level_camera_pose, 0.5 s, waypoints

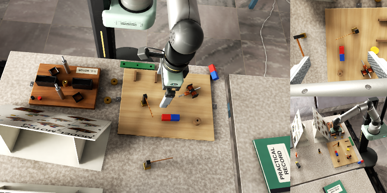R 96 667 358, -12 99 -6, -3 6 100, 110. Base. Camera 923, 6 90 44, 100 -6 0
R524667339488599494497506600110 B500500500

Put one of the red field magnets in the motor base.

R540680338500600500500500600110
